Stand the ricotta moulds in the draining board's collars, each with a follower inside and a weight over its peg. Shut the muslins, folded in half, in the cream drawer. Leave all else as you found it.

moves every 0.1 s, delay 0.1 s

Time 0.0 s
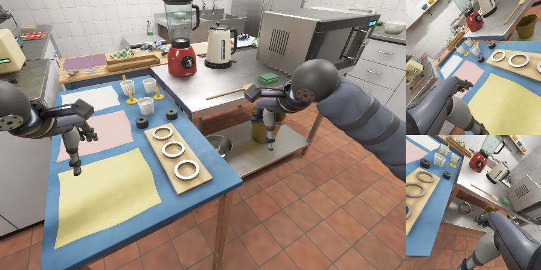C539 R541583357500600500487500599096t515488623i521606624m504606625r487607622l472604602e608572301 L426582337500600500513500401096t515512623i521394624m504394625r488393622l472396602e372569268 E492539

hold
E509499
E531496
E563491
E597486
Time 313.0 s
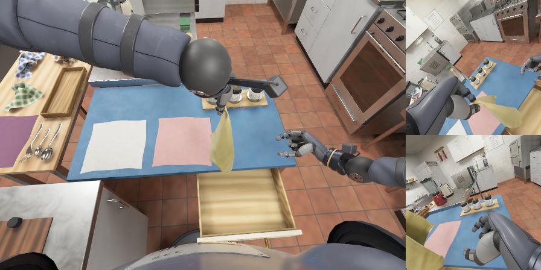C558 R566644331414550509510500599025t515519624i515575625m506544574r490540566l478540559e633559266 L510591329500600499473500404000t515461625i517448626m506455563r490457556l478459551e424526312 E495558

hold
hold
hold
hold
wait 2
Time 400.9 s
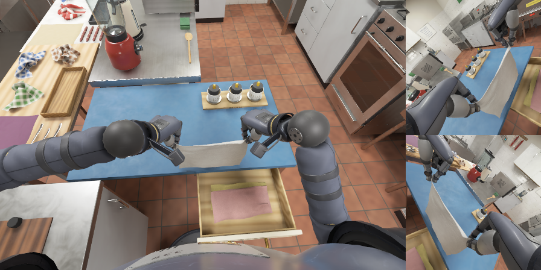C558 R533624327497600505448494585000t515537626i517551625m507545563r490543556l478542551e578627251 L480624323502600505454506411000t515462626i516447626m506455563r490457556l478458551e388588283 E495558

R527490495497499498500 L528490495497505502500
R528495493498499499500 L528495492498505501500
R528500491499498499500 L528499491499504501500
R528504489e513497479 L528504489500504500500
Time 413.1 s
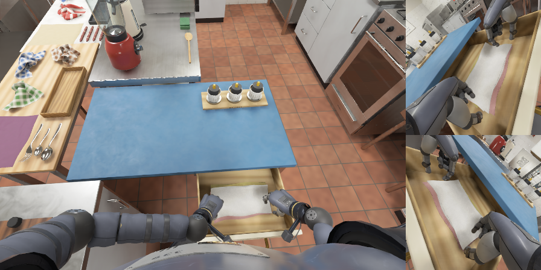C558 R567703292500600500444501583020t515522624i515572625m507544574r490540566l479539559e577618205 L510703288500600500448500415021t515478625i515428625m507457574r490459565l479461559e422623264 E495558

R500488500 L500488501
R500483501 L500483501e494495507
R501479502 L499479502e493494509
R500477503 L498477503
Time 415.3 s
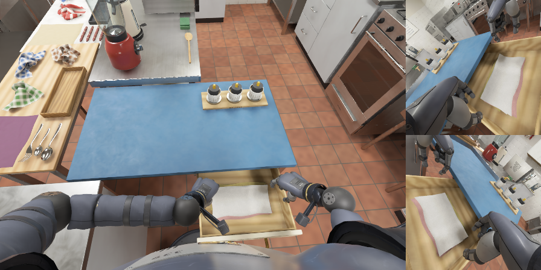C558 R569678300500600499444501583036t515513626i517584627m505545590r490540566l479539559e581616204 L505678296500600500448500415021t515478625i515428625m507457574r490459565l479461559e411616272 E495558

Rt500480497i502518497m502551525
Ri504509497m501535506
Rm501516500
hold
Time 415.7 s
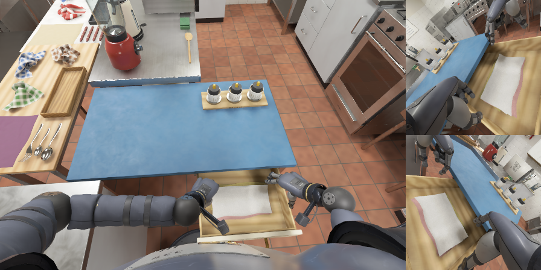C558 R569678300500600499444501583096t515489623i522603625m506602626r490540566l479539559e581616204 L505678296500600500448499415021t515478625i515428625m507457574r490459565l479461559e411616272 E495558

hold
Ri501504499m500501500
hold
hold
hold
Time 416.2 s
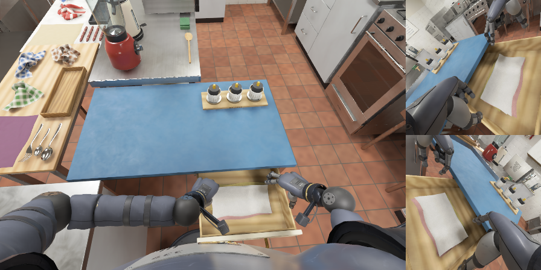C558 R569678300500600499444501583096t515488623i524604625m507606626r490540566l479539559e581616204 L505678296500600500448499415021t515478625i515428625m507457574r490459565l479461559e411616272 E495558

Re511495500
Re524490501
Re530486503
Re530485504
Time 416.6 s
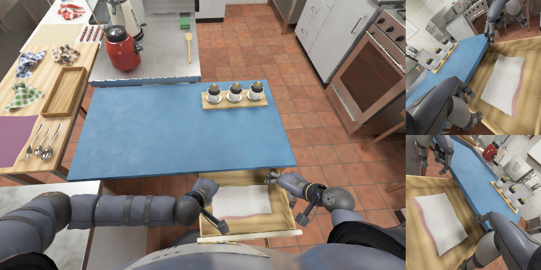C558 R570678300501600499444501583096t515488623i524605625m507606626r490540566l479539559e589613205 L505678296500600500448500415021t515478625i515428625m507457574r490459565l479461559e412616272 E495558

R500500499501500501500t500510502i500494501m500495500e526486504
R499499495502501501500t500517502i500487501m500488500e514489496 L497498499
R499498490503502502500t500515501m500489500e502491488 L494495499501499499500
R498497485504504503500t500510500i500494499m500489500e495489480 L492494498
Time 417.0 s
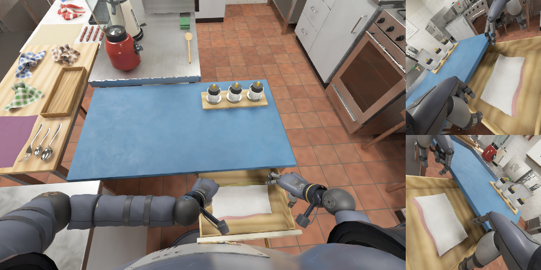C558 R569678299500600501444499583086t515497625i524597627m507600626r490540566l479539559e596608205 L504678295500600499448499415021t515478625i515428625m507457574r490459565l479461559e411615272 E495558

R497497481505505503500t500509499i500493499m500488500e493487476 L491493497501498499500
R496498478506505504500t500512500i500490500m500488500e492484473 L489491497501497500500
R496499477507505504500t500512500i500490500m500488500 L487490497502497500500
R496499477507505504500t500510500i500489500m500488500 L486490497502497499500
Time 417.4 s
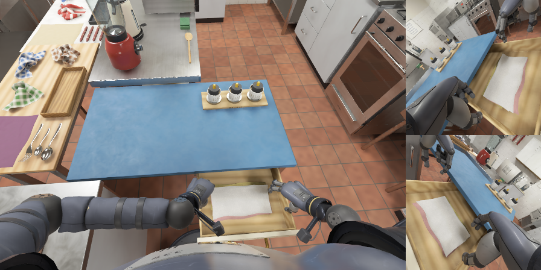C558 R568677292495600508450491586058t515512624i524586626m507585626r490540566l479539559e594603196 L501674295501600501450501413021t515478625i515428625m507457574r490459565l479461559e407614271 E495558

R496499478507505504500t500507500i500489500m500489500 L486490497502497499500
R495499478507506504500t500502500i500495500m500494500 L486489497501497499500
R494500479508505504500t500499500i500498500m500499500e531469501 L486489497501497499500e487493496
R494501480507505503500t501504499i500496499m500497499r500500499e559464526 L487491497502497499500e487493496
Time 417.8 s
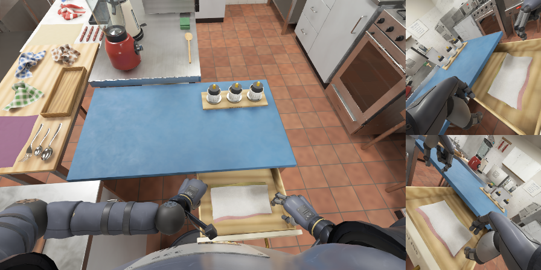C558 R566676283490598519458479588035t515522625i524573626m506571626r490540566l479539559e594593187 L495670294502600504454504411021t515478625i515428625m507457574r490459565l479461559e401613267 E495558

R498503480506505502500t501500500i500498500m500499500r500501500e561469540 L488492498
R499503480506505502500t500504499i500497499m500497499r500500499e538481531 L488492498501498500500
R495502480508505503500t499500500i500499500m500501500r500500501e515493514 L486491498502497500500
R492502478508505503500m500501500 L484491496502497499500
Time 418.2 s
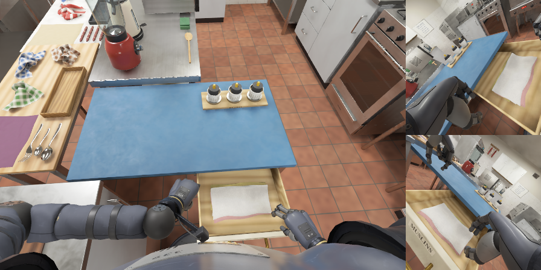C558 R564677274488595529465469588032t515523624i524571625m506570625r490540566l479539559e614581198 L489666292503600506457507410021t515478625i515428625m507457574r490459565l479461559e395610265 E495558

R491502478508505503500t500499500 L483491495502497499500
R492504479508505503500 L484490496502497499500
R493505480509505503500 L485491497502497499500
R493506480508505503500 L486491498502497499500
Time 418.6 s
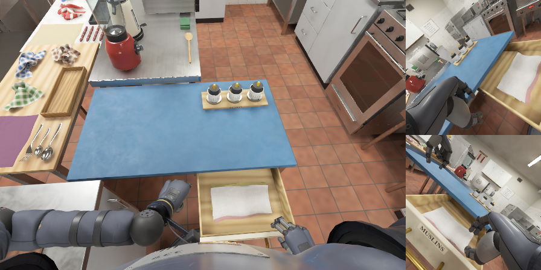C558 R561678266487590541473457586032t515523624i524570625m507571625r490540566l479539559e614582198 L483662291504599509462510408021t515478625i515428625m507457574r490459565l479461559e390607262 E495558

R491506480508505502500 L485492498502497500500
R489507480508505502500 L484492497502497500500
R488507480508505502500 L484492496502497499500
R488509482508505501500 L485491497502497499500
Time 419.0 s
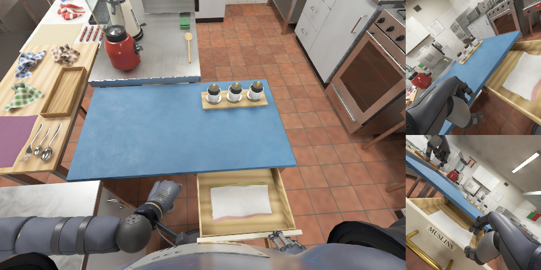C558 R557680258488584553481445582032t515523624i524570625m507571625r490540566l479539559e607587193 L476658290504599512466513407021t515478625i515428625m507457574r490459565l479461559e384604257 E495558

R488511484507505501500 L485492497502497499500e488488493
R487514484506505501500 L485492497502497500500
R486516485506505501500 L484492498502497500500
R485517486505505501500 L484492497502497499500
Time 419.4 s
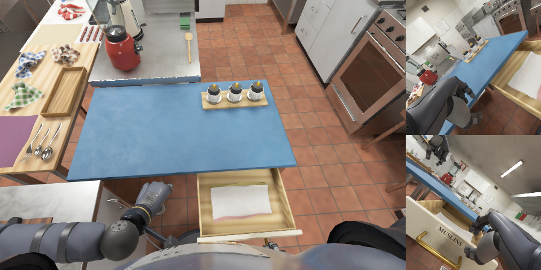C558 R552685250490577563488436576032t515523624i524570625m507571625r490540566l479539559e597594190 L469655289505599516470516406021t515478625i515428625m507457574r490459565l479461559e379599253 E495558

R485518487505505501500 L484493497502497499500
R487520489505504500500 L484493497502497500500
R488522491505503500500 L485493498502497500500
R490523497505502500500 L486494498502497500500
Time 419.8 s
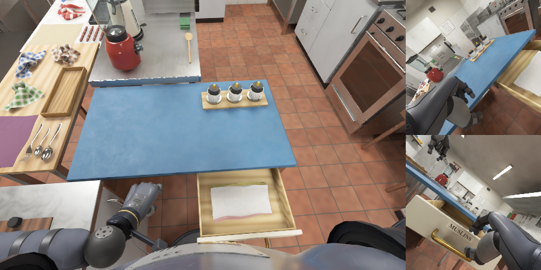C558 R546692245494571570494430571032t515523624i524570625m507571625r490540566l479539559e584604190 L463651288505598519475519405021t515478625i515428625m507457574r490459565l479461559e374594249 E495558

R492522504505501501500 L488494498502498499500
R495520510504500501500 L488495498502498499500
R496517514503500500500 L489496499502498500500
R497514515 L490496499502498500500
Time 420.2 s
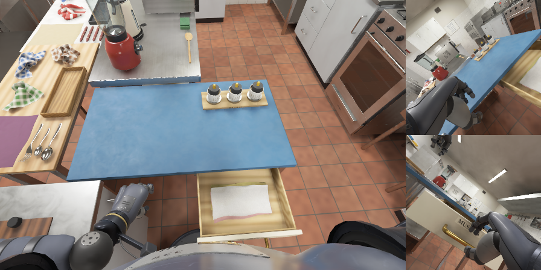C558 R542701246495566575496425566032t515523624i524570625m507571625r490540566l479539559e572614197 L457649287505597522478523405021t515478625i515428625m507457574r490459565l479461559e370588245 E495558

R499512514 L491496498501498500500
R500511512500500500500 L492497498501498500500
R500509510 L493497499
R499506508 L494498499501499500500
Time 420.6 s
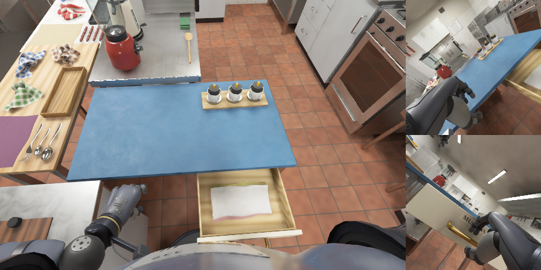C558 R541707253495564576496423564032t515523624i524570625m507571625r490540566l479539559e567621205 L453647287505597524481525405021t515478625i515428625m507457574r490459565l479461559e367584242 E495558

R499505506 L495498499
R500503504 L497499499
hold
hold
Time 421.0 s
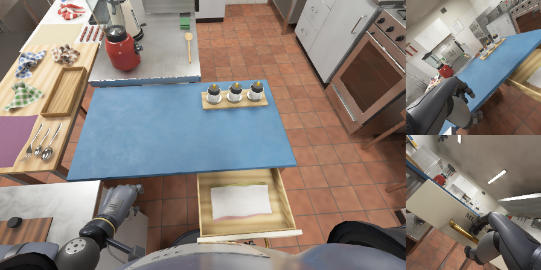C558 R541708255495564576496423564032t515523624i524570625m507571625r490540566l479539559e566622206 L451646286504597525482525405021t515478625i515428625m507457574r490459565l479461559e367583241 E495558

R501499499t500501500i500499500m500499500
R500499498t500504500i500495500m500495500
R500499498
R500499498t500504500i500495500m500495500
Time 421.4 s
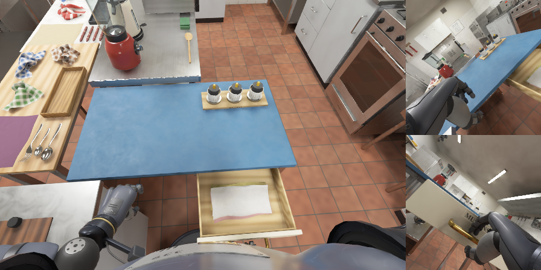C558 R541708255495565576496424564029t515524624i524568625m506569625r490540566l479539559e566621206 L451646286504597525482525405021t515478625i515428625m507457574r490459565l479461559e367582241 E495558

R500499498t500503500i500495500m500495500
R500499499t500503500i500495500m500495500
R500499500t500503500i500495500m500495500
Rt500503500i500495500m500495500
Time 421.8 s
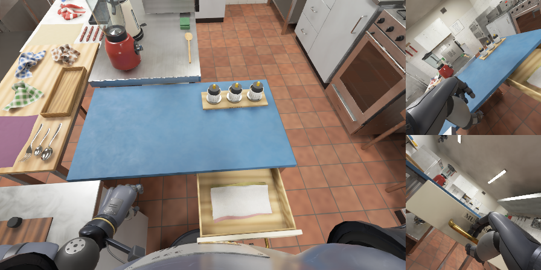C558 R541708254495565576496424564018t515529624i524561625m506562625r490540566l479539559e566621205 L451646287504597525482525405021t515478625i515428625m507457574r490459565l479461559e367582241 E495558

Rt500503500i500495500m500495500
Rt500504500i500494500m500495500
Ri500500499m500500499
Rt500504500i500501499m500501499
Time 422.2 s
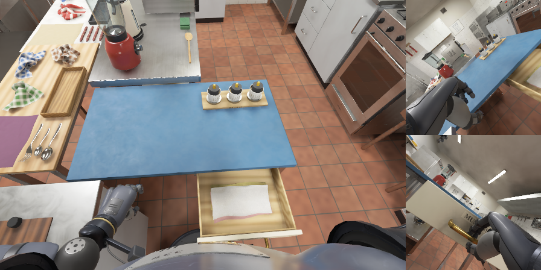C558 R541708254495564576496424564009t515532624i524557626m507557626r490540566l479539559e566621205 L451646286504597525482525405021t515478625i515428625m507457574r490459565l479461559e367582241 E495558

Rt500504500
Rt500504500
Rt500505498i499496499m499496499r500500499
Rt502518493i498490497m499490496r500500497l500501498
Rt503529486i497484493m499485492l501500497
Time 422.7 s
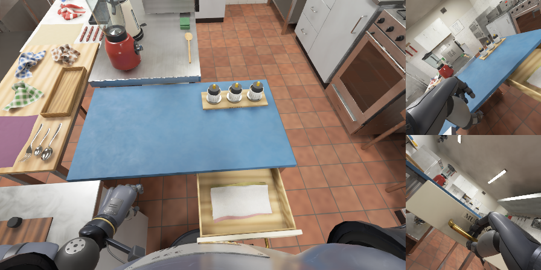C558 R541708254495565576496424564007t515536624i524558625m506558625r490540566l479539559e566621205 L451646286504597525482525405021t515478625i515428625m507457574r490459565l479461559e367582241 E495558

R500499504t504532484i497484493m499485492r500500497l501500497
R499499509m499485492r500500497l501500497
R499498514m499488494r500500497
R499496518t504531485i497492497m499494497r500500497l500500498
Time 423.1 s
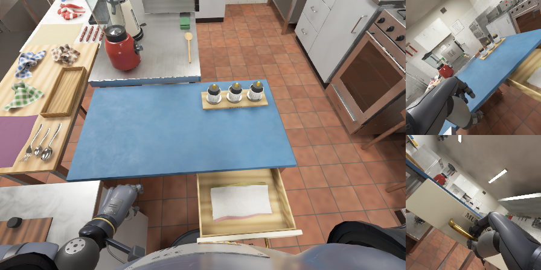C558 R541709256495565576496424565000t516539623i524550623m507550622r490540562l479539556e566621206 L451646286504597525482525405021t515478625i515428625m507457574r490459565l479461559e367582241 E495558

R498495522t504530485i498494497m498496497r500500497l500500498
R498495527m499496497l500501498
R498495528r500501498l500501498
R498495528r500501498
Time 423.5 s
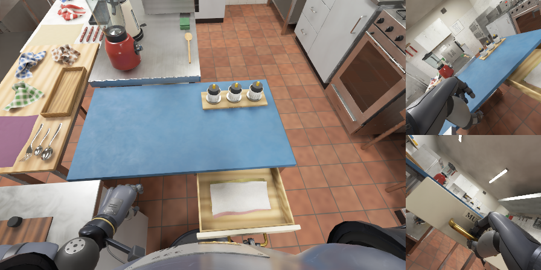C558 R541709263495565576496424565000t515538623i522547621m505546620r490540559l479540553e567622208 L451646287504597525482525405021t515478625i515428625m507457574r490459565l479461559e366582241 E495558

R498495527l500501499e507501507
R498495526r499501499l500501499e507502508
R498495526
R498495527r499501499l500501499
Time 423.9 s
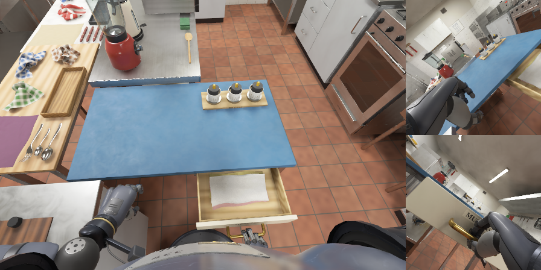C558 R540709271495565576495424565000t516538623i522547621m506546620r490541557l478541551e569623211 L451646287504597525482525405021t515478625i515428625m507457574r490459565l479461559e366583241 E495558

R498495528r500501499
R498495528r500502499
R498495528
R498495527
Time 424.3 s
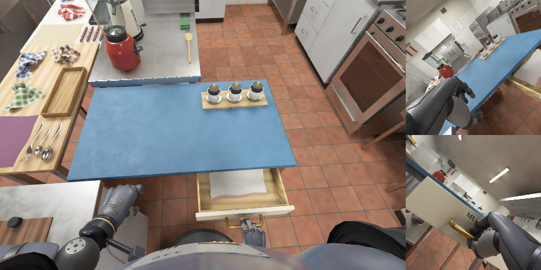C558 R540709280495565576496424565000t516539623i523547622m506546620r490542556l478542551e569624214 L451646287504597525482525405021t515478625i515428625m507457574r490459565l479461559e367583241 E495558

R498495527
R498495527
R498495528i498494497
R498495528t504531485i498493497m499495498
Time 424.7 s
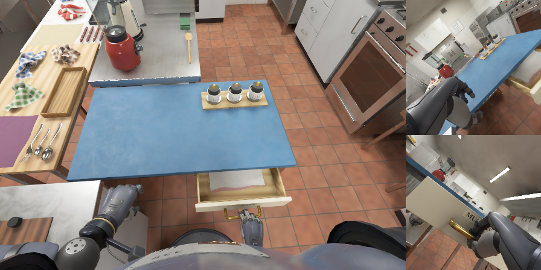C558 R539709288495565576496424565000t516539623i523547622m506546620r490543556l478542551e569625218 L451646287504597525482525405021t515478625i515428625m507457574r490459565l479461559e367583241 E495558

R498495528
R498494527
R498494528
R498494528
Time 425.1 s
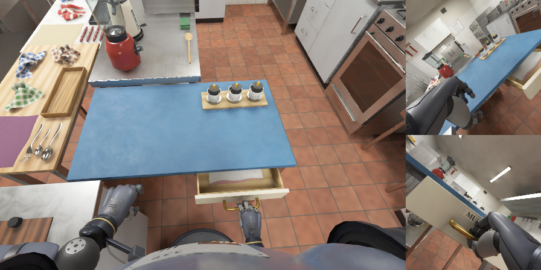C558 R538709297495565576496424565000t515539623i523547622m504544619r490543556l478542551e569627222 L451646287504597525482525405021t515478625i515428625m507457574r490459565l479461559e367583241 E495558

R498495528
R498495527
R498494526
R498494525t504530484
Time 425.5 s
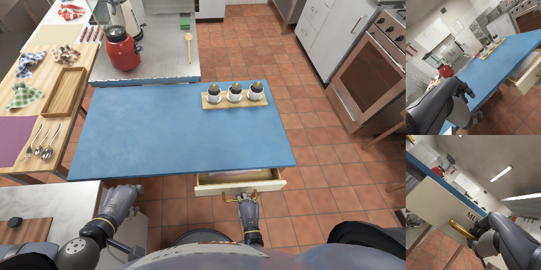C558 R538710306495565576496424565000t515539623i523547622m504544619r490543556l478542551e568628226 L451646287504597525482525405021t515478625i515428625m507457574r490459565l479461559e367583241 E495558

R498494523
R498494522t503530484i498494496
R499494520t503529484
R499494518i499494497
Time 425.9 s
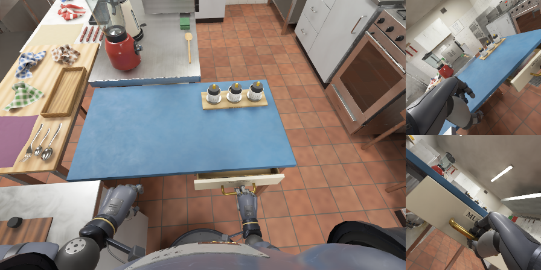C558 R537710312495565576496424565000t515540623i523547622m504544619r490543556l478542551e567629230 L451646287504597525482525405021t515478625i515428625m507457574r490459565l479461559e366583241 E495558

R499494516t503528485i499494497
R499494515i499495497
R499494513
R499494512t503527485i498496498
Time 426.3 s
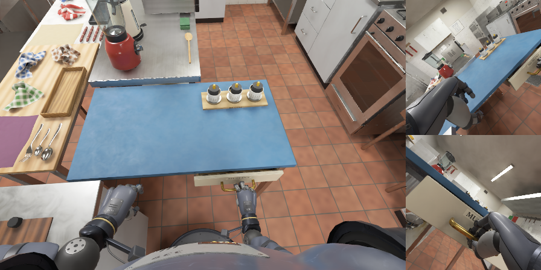C558 R537710316495565576496424565000t515540622i524547621m504544619r490543556l478542551e566630233 L451647287504597525482525405021t515478625i515428625m507457574r490459565l479461559e367583241 E495558

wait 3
Rt502526486
hold
Ri499496498
Rm500498499
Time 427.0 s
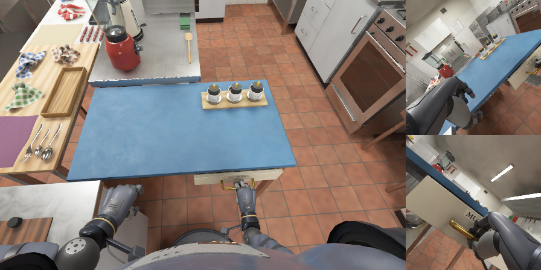C558 R537710318495565576496424565000t515540621i523547622m504544619r490543556l478542551e566630234 L451647287504597525482525405021t515478625i515428625m507457574r490459565l479461559e367583241 E495558

hold
Rt502526486i499497498
hold
Rt502525486
Rm500499499
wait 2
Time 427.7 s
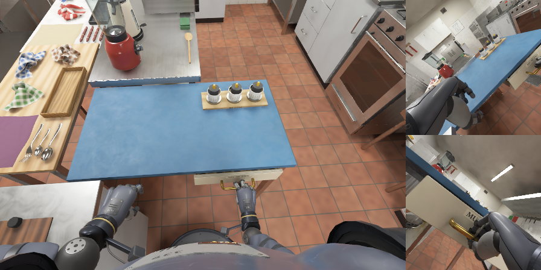C558 R537710318495565576496424565000t515540621i523548621m504544619r490543556l478542551e566630234 L451647286504597525482525405021t515478625i515428625m507457574r490459565l479461559e367583241 E495558

Ri499498499
hold
hold
hold
hold
hold
Rt502524487
hold
Ri500498499
hold
Rm500499500
hold
hold
Rt502524487
hold
hold
hold
hold
hold
hold
hold
hold
hold
hold
hold
hold
hold
hold
hold
Rt502523487
hold
Rm500500499
hold
hold
hold
Rm500499500
hold
hold
Ri499498499
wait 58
R500495505
R500497504
R500499505i499499499
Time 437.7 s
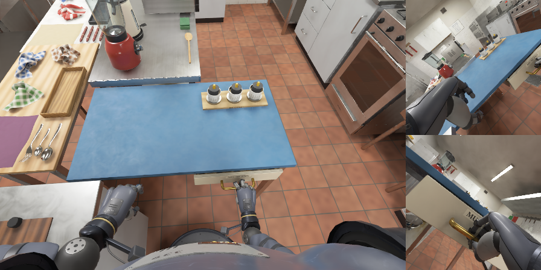C558 R537710318495565576496424565000t515540620i524547621m504544618r490543556l478542551e566630234 L451647286504597525482525405021t515478625i515428625m507457574r490459565l479461559e367583241 E495558

R500500506t501522488m500499500
R500500507t501520488
R499499508
R499498509t501514492i500498499m500499500r500501499
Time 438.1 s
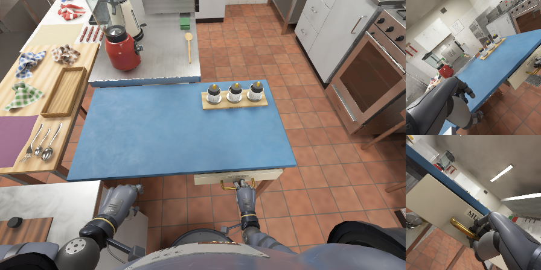C558 R537711319495565576496424564000t515544617i524549621m503545619r490543556l478542551e565630236 L451647287504597525482525405021t515478625i515428625m507457574r490459565l479461559e367583241 E495558

R499497510t500506498i501501501m500503502r500501498l500501498
R499496510t499499502i501505503m501506504
R499496509t499501501i500503502
R499497510t501515495i498496499m500501500r500500501l500499501
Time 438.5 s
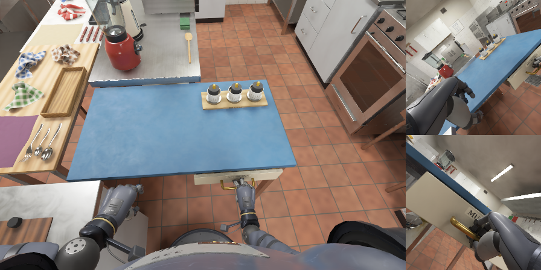C558 R537711320495564576496424564000t515543618i525550622m504545620r490544554l478543549e564630238 L451647287504597525482525405021t515478625i515428625m507457574r490459565l479461559e367583241 E495558

R499498511t503523489i497492496m500496497l501499502
R499498511i497491496
R499497510t503522490
Rr500499500
